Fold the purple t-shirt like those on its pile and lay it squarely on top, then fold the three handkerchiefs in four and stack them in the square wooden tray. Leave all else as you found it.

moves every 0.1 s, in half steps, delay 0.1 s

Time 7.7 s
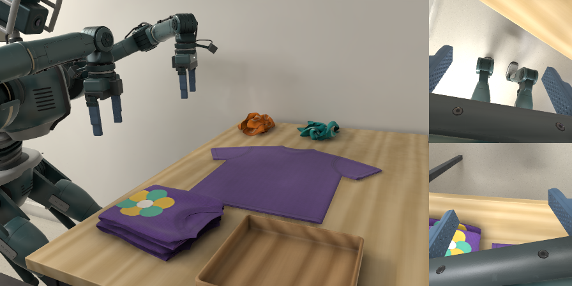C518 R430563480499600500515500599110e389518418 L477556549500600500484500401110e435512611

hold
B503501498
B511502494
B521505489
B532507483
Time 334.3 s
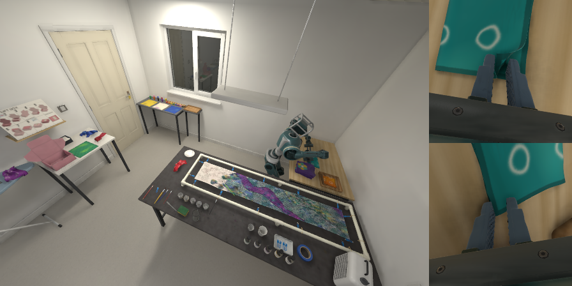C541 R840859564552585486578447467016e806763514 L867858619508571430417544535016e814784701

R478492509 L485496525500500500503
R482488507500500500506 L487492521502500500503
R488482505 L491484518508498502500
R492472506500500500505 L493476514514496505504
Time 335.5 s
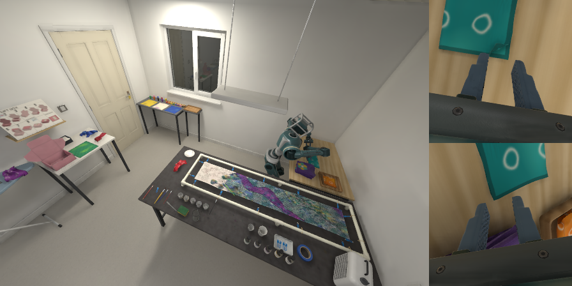C541 R834844567552585486578447467030e803754513 L862845627508582443413534536030e803780707

hold
R502500502510510504503e498500494 L508494494506510504503
R504500504520520507504 L517488487510518508505
R506500504522524509500 L521488481514522511500
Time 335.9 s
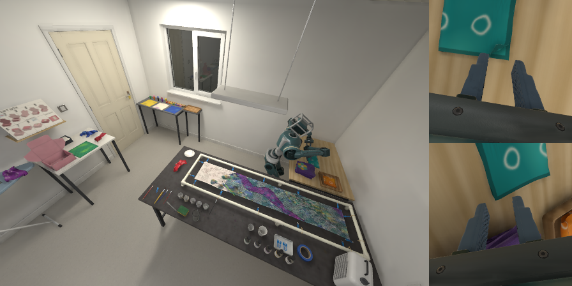C541 R834844568548587488577451458034e802754512 L864844626502584445415531543035e808781705

R506500506522522509500 L517492481514522511500
R506500508524522509500 L515492481514522509500
R508500508524522509503 L515492481514522509505e558494462
R510500508522524507500 L515494479514522511500e558490458
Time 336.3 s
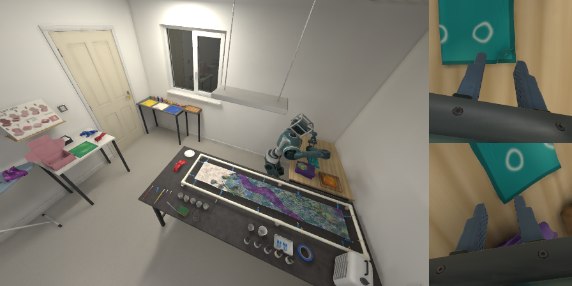C541 R835844569542591495572464441037e802757507 L867842622489588454421521557039e817781699

R510500510522524507500 L515496477514522511500
R509500512524522509500 L515498475514522509500
R509500512524522509504 L513498475514522509505
R512500510522522509500 L513498475514522511500
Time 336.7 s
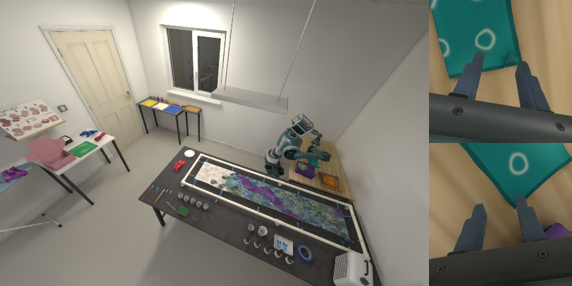C541 R838844572535594505560481423041e802762502 L871841616474591467432507573045e832780687

R511500512522522507500 L513500473512524508500
R513500515524522507500 L513502471508530502500
R513500515522524509504 L511504468504536496503
R513500515514528507500 L512504462502538494500
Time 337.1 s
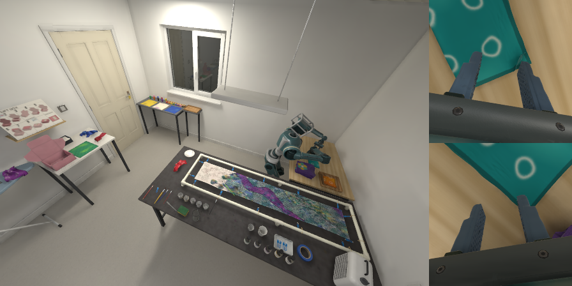C541 R841844575531594514547498412045e802767499 L873842610466592480450501586048e840780675

R515502519504534504500 L510506458500538494500
R519504521500538502500 L510510452500538494500
R523506525500538502504 L510512452500538494503e529498437
R525510525500538502500 L508512450500538494500
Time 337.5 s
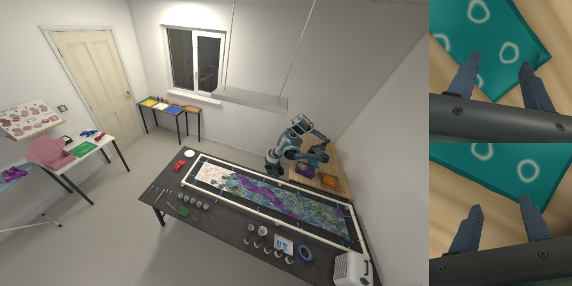C541 R845844579531595508522501402049e805768507 L876844600466593490476502597051e846780663

R527512527500538504503e516508557 L508512450500538494500
R527512527500536504500 L506514452500538494500
R525514525500536502500 L504516454500540494504
R523516523500538502500 L504518460502540494500
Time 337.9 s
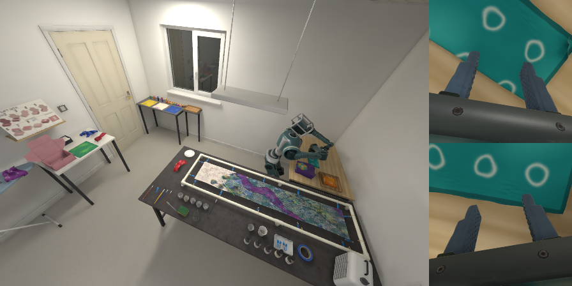C541 R850847585530595499494501400052e808771519 L877847590468595500505502600055e850781650

R523516523500538504504 L502518464502538494500
R519516519500538504500 L499518474500538494500
R515518515500534502500 L499520480500536494500
R512520510500522500500 L499522486500522496500
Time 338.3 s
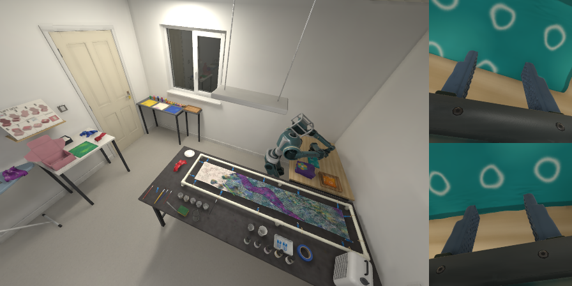C541 R854851589526596491467500406056e809775529 L877851584474596509533500594055e851783641

R510522508 L496524490500508500500
R508528506 L498526496
R504528504 L498528498
R502518502 L500518498e500502494
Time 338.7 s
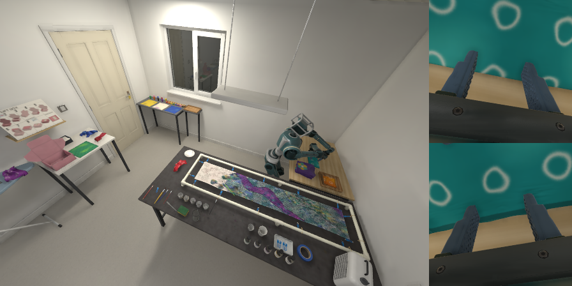C541 R856856590526596490463500407056e809778532 L877855583474596510537500593055e851785639

hold
hold
hold
R500512498 L500510500
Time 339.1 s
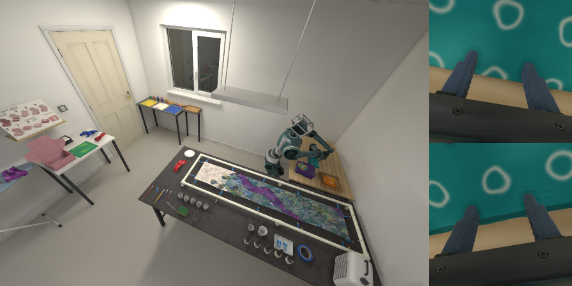C541 R856857591526596490464500407056e809780533 L877857582474596510537500593055e851785638

R500524496 L498520498
R500524496 L498522496
R500516498 L500514498
R500508500 L500506500
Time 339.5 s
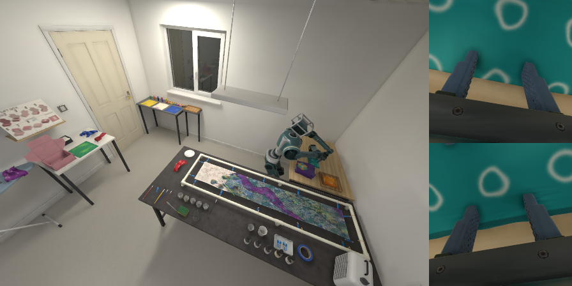C541 R856861590526596490463500407056e808782533 L876860582474596510537500593055e851787637

hold
hold
R500504500500500502490 L500504500500500500490
R500504500500500500490 L500504500500500500490
R500504500502500500490
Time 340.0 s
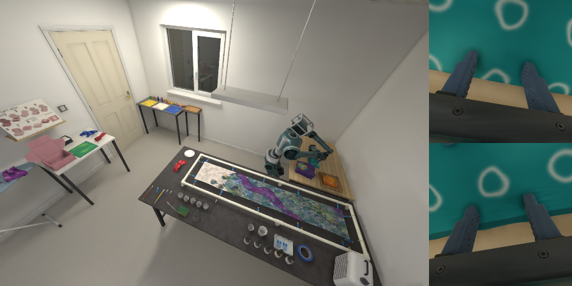C541 R856861590526596489463500407051e808782533 L876860582474596510537500593048e851788638

hold
hold
R500504500500500500492 L500504502500500500492
hold
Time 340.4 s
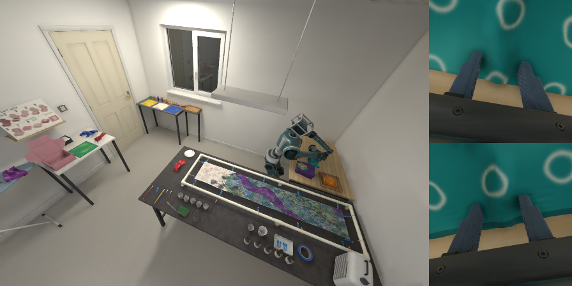C541 R856861590526596490463500407041e808782533 L876860582474596510537500593041e851788638

hold
hold
R500504500500500500490 L500504500502500500490
R500504500500500500490 L500504500502500500490
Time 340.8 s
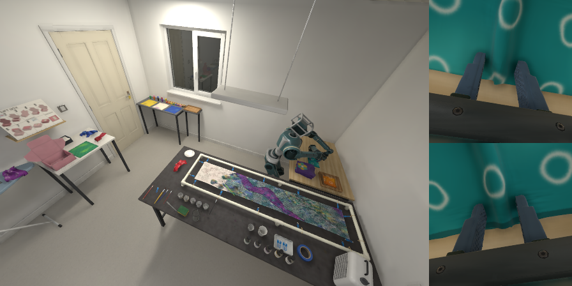C541 R856861590526596490463500407029e808782533 L876860582474596510537500593029e851788638

hold
R500504502500500500503 L500504502500500500503
R500504502500500502493 L500504502500500500493
R500504500500500502490 L500504500500500500490
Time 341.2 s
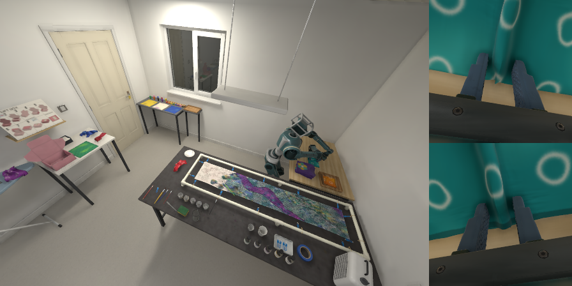C541 R856861590526596489463500407026e808782533 L876860582475596510537500593030e851787638

L500504500500500500490
hold
R500504500500500500490 L500504502500498500490
R500504500500500500490 L500504502500498500490
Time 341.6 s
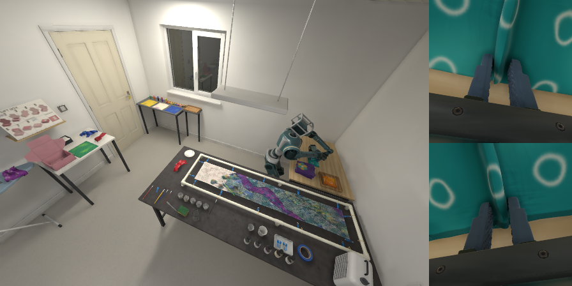C541 R856861590526596489463500407012e808782533 L876860582475596510536500593018e851787638

L500504502500500500494
R500504500500500500503 L500504502502500500503
R500504500502500500497 L500504500502500502496
L500502500
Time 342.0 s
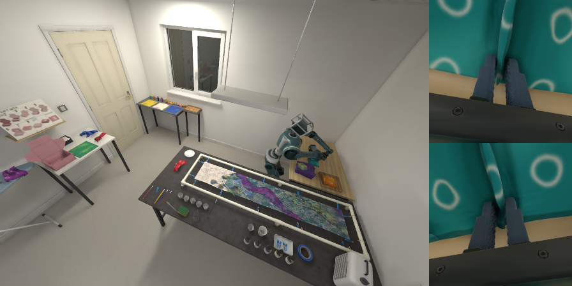C541 R856861590526596490463500407013e808782533 L876860582475596510536500593014e851787638

R500502500500500500495 L500502500500500500495
L500500502
R498500500
hold
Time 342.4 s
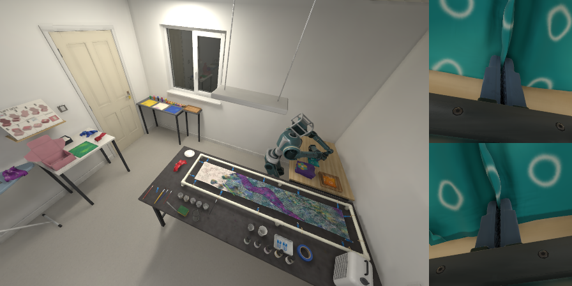C541 R856861590526596490463500407003e808782533 L876860582474596510536500593003e851787638

hold
R500500500500500502490
hold
hold
hold
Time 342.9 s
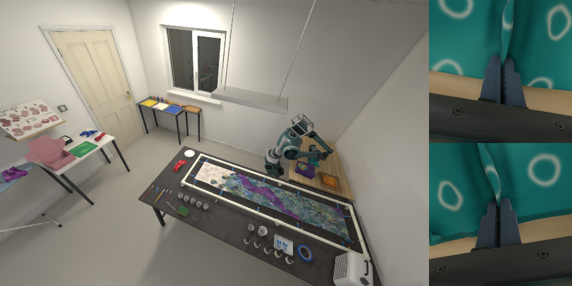C541 R856861590525596490463500407003e808782533 L876860582474596510536500593003e851787638

hold
hold
R498502500
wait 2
R498488502 L500488500
R498476502 L500476500
R500468500 L500468500
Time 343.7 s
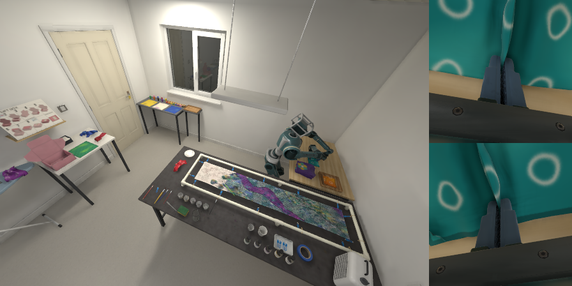C541 R856860590525596490463500407003e808782533 L876860582474596510536500593003e851787638

R500468500 L500470498
R500466500 L500468498
R500466500 L500466500
R500464500 L500464500
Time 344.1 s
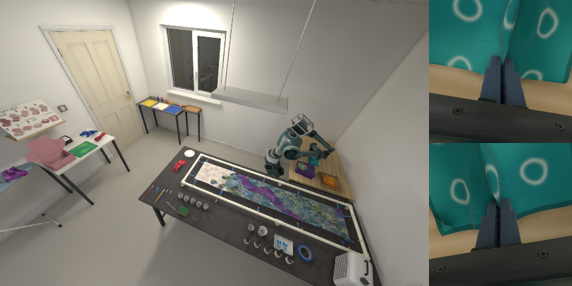C541 R856852590526596490463500407003e809777532 L876852582474596510536500593003e851783639

R502462500500498500500 L500464500e502476502
R500458498500496498500 L502460500498498500500
R500454496500494498500 L502456498498494498500
R500450494500494498500 L500450496498494498500
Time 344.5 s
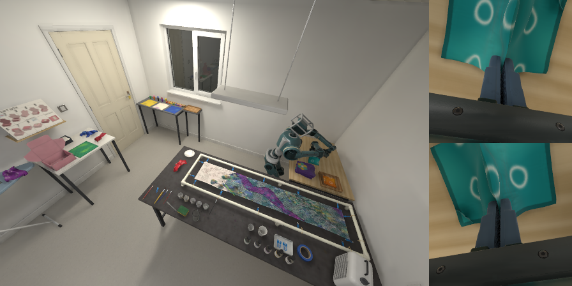C541 R856844590527596490465500406003e808772529 L876844582475596509535500594003e851779641

R498450492498494498500 L500448496500494498500
R498450490498494498500 L502450494500492498500
R499452488498494500500 L502452492500494498500
R499456486500494500500 L502456492498494498500
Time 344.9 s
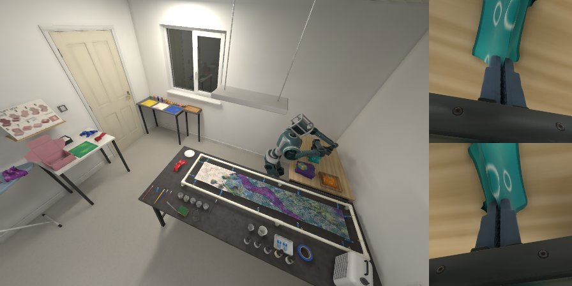C541 R856833588528595491469500405003e807766526 L876833581476597508530500595003e851774641

R499460486500492498500 L502460490498492498500e498474498
R501466480496482496500 L502466490498482498500
R501472474494474496500 L502472488496474496500
R501476466494470496500 L505476486494470494500
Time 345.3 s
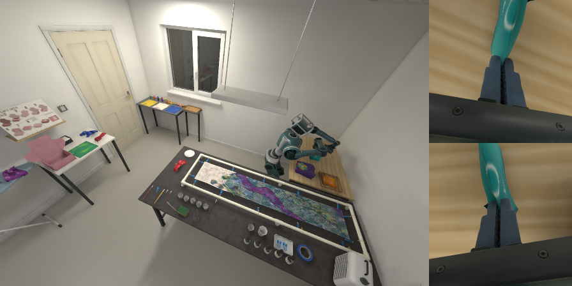C541 R856825584531595492479498402003e806761520 L877825579477597504521501598003e851770642

R504476460496468494500 L507476482494468494500
R504478454496468494500 L507478478494468494500
R506480450494468496500 L507480476494468496500
R506484446494468496500 L507484474494470496500
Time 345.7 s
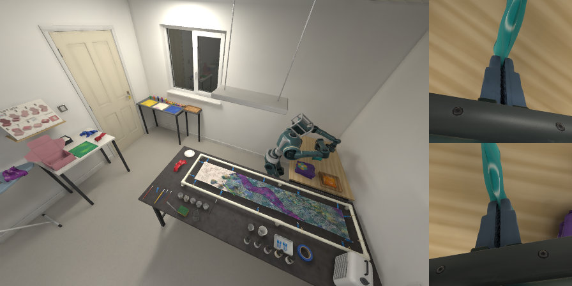C541 R857820575537593497502496400003e803758508 L878820575482598495498505600003e850768643

R506488444494470496500 L507488472494470494500
R506490442492472494500 L507490468492472492500
R508492440488474492500e474490451 L508492462490472492500e500490496
R511494434488476492500e472490451 L508494456488474492500e498490492
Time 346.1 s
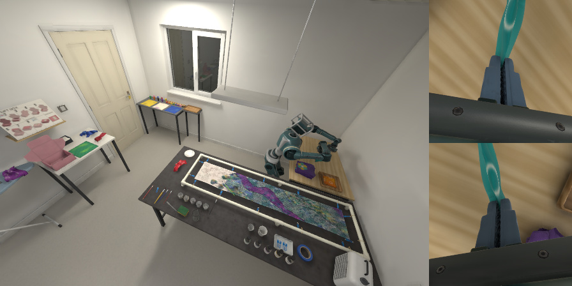C541 R858818564540592501522491403003e799758499 L879817569487598488479509597003e850768642

R511494428488476492500 L506494452488476490500
R513494424488474492500 L506494446488476490500
R513494424488474492500 L508494442488474490500
R515496423486476491500 L509496438488474490500
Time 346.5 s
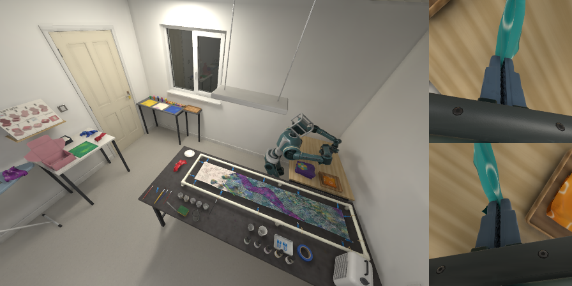C541 R861816548547588502541480411003e791757485 L881816558498597477460521589003e850766638

R517498421486476491500 L511498438488474490500
R517498423488474492500 L510498440488474490500
R519498427488476492500 L510500442488476492500e497492466
R519498429486480491500 L510500444488478492500
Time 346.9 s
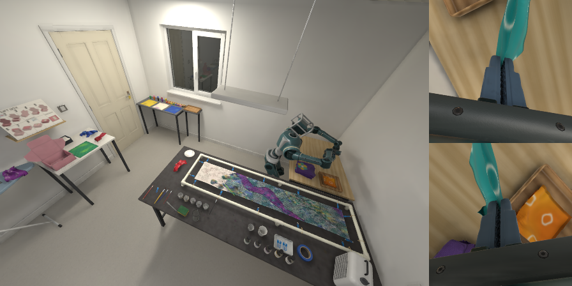C541 R865816532552585504555470422003e784760475 L882815544510595469445531578003e850765631

R521500429486482491500 L512500444486482491500
R521500431486484493500 L512500444486484491500
R521500429486484493500e477504479 L514502445486484491500
R523500431486484491500e479506481 L514502445488484492500
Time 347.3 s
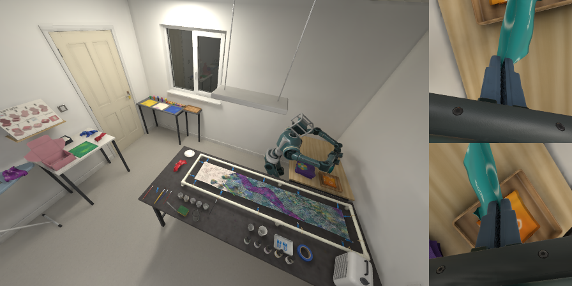C541 R870816517557582503562459433003e778762469 L885815532520590462438541566003e850766623

R525500431484484491500e481508483 L516502445488484492500
R525502431484484493500e483510485 L516502445486484491500
R525500431486484493500e487510487 L518502443486482491500
R525502433486486491500 L518504443486482489500
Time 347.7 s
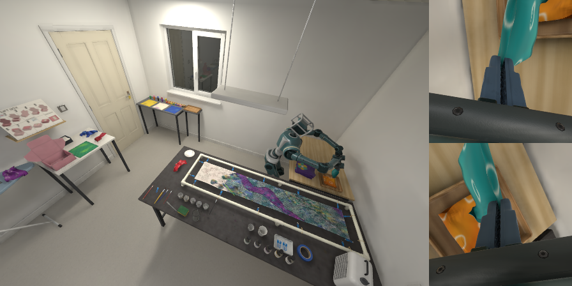C541 R874816504561579502567450445003e775763467 L887815521528586457433549556003e849767617

R527502433486486491500 L518504445486484489500
R529504433486484491500 L520506445488484492500
R529502437486486493500 L520506447488484492500
R518502459490492496500 L511504466
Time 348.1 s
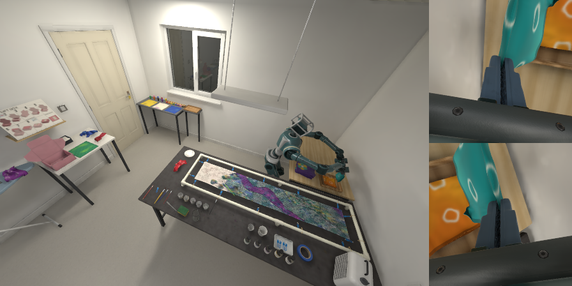C541 R881817489565576502570441460003e774767465 L891816507540579453430559540003e844770603

L504500490498496498500
hold
R500500500 L502500504
hold
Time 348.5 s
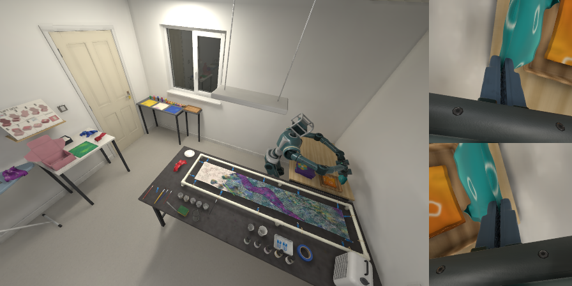C541 R883817485567575502570439463003e774768465 L892816504542577452430561537003e844770601

hold
hold
hold
hold
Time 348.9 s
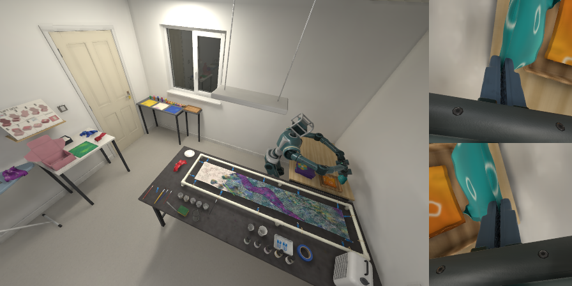C541 R883817485567575502570439463003e774768465 L892816504542577452430561537003e844770601

hold
hold
hold
hold
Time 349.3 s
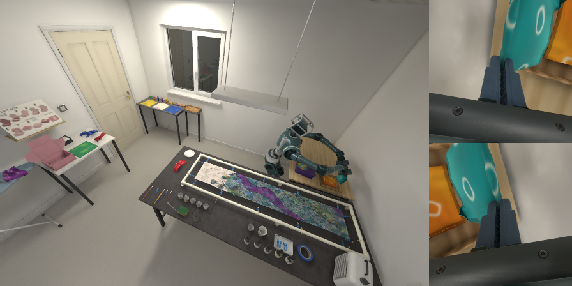C541 R883817485567575502570439463003e774768465 L892816504542577452430561537003e844770601

hold
hold
hold
hold
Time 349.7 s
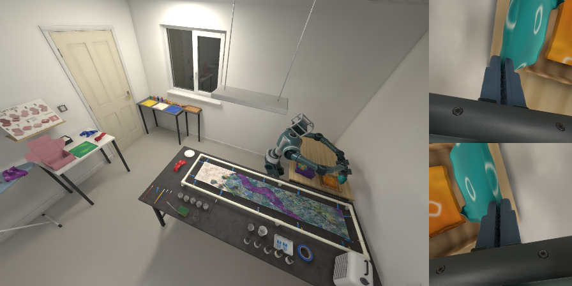C541 R883817485567575502570439463003e774768465 L892816504542577452430561537003e844770602

hold
hold
hold
hold
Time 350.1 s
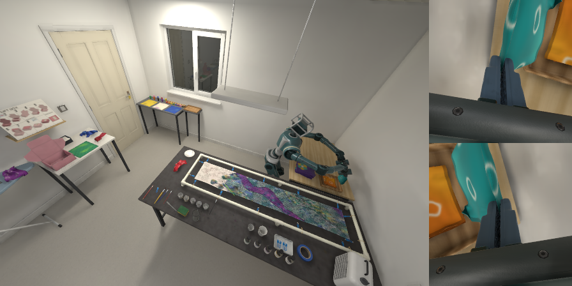C541 R883817485567575502570439463003e774768465 L892816504542577452430561537003e844770602

hold
hold
hold
hold
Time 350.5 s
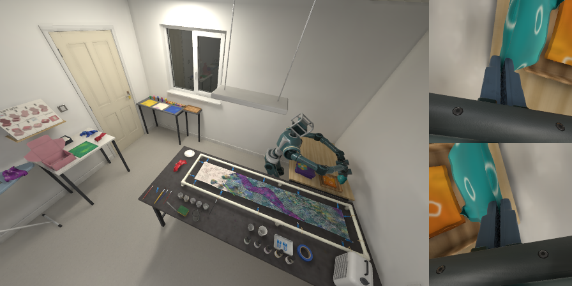C541 R883817485567575502570439463003e774768465 L892816504542577452430561537003e844770602

hold
R517502483498498498500 L514504489498498498500
R531506467494496498500 L529508473496496496500
R538512464494496498500 L533514467494494496500
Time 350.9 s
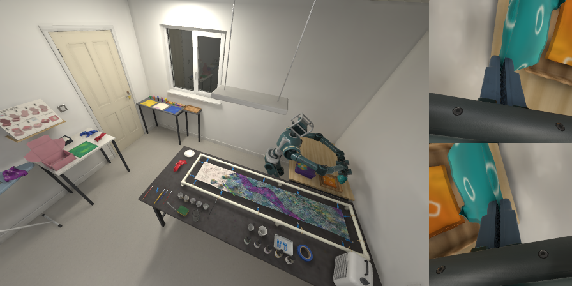C541 R885817483567574502570438465003e776769466 L894817502543576451430563535003e842772597

R533514467494496496500 L529516473494494496500
R525516475492496494500 L523516479494496496500
R519518481492496496500 L517520483494496496500
R513526485496498498500 L514528489
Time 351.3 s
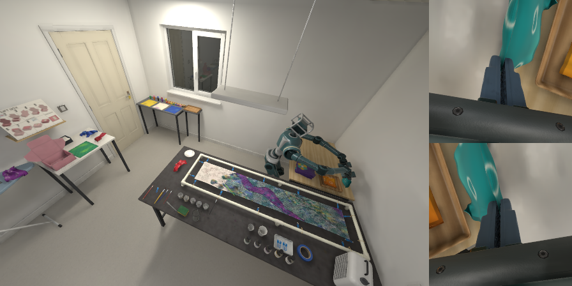C541 R891820477569572501569434470003e779773468 L900820496547572450431566530003e837777590

R510534488 L510536492500498498500
R506538492 L506538494
R502534494 L504536498
R494526500 L498528504
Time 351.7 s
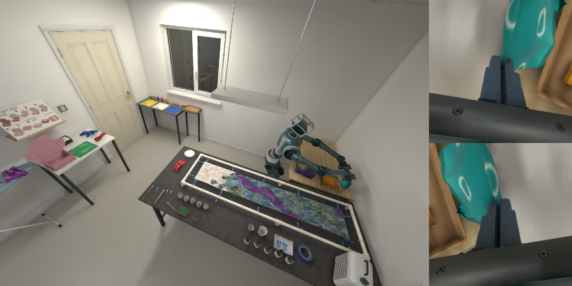C541 R893827475570572501569433471003e780777469 L901827494548571449431567529003e834783585

R486518505500500504500 L490518508502500502500
R478514509502500506500 L480514511502500504500
R472512511 L471512513504500506500e521484533
R465514515502502506500 L467514517504500506500e523478533
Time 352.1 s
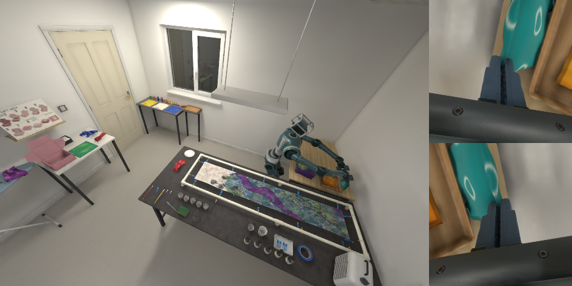C541 R890831477568573502570435471003e778777467 L898831496547573450430565529003e838782590

R461516516504502508500 L463514518504500508500e523482531
R459518516504500510500e481492487 L459518520504500510500
R459518516504498510500e479490487 L457518518504500510500
R459518516504500510500e479494487 L459518518506500508500
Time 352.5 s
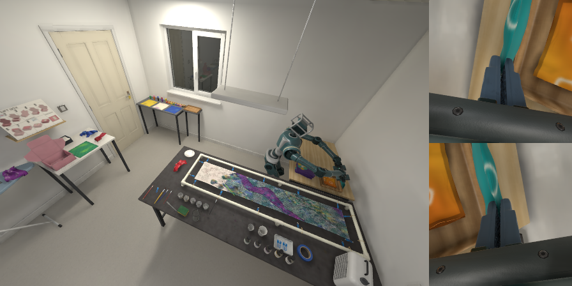C541 R882835480564577503574440469003e774776464 L890835499542577452426560531003e842779597

R457522518504500510500e479498487 L459522518506500510500
R459524516506500510500e480496489 L461524516506500510500
R461526516505500512500e484502491 L461524518505500512500
R463524514503500512500e488502494 L463522516505500512500
